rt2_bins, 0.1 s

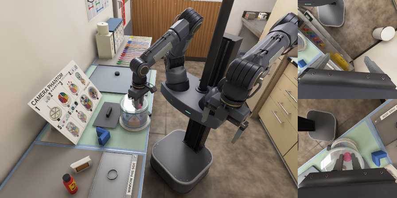R 448 -69 169, 1 0 -100, 97 23 1, 25. L 397 324 307, 0 0 -100, 0 100 0, 110. Base. Camera 854 459 758, -52 -58 -63, -76 64 4

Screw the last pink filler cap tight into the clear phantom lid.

0 128 128 128 128 128 128 175 128 128 128 128 128 128 0 128 128 128
